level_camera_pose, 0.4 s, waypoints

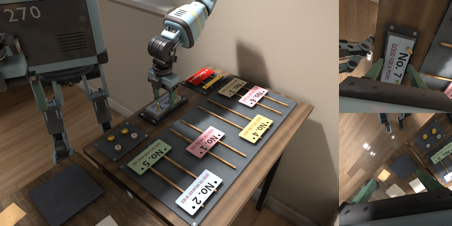R -358 372 460, 0 100 0, 95 0 32, 110. L -30 593 779, 1 100 0, 76 0 -65, 65. Base. Camera 627, -1 64 77, 100 2 0
R411593365500600500595500532110 L493648445501600500576500435065 B500500500

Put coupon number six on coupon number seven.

L494643445
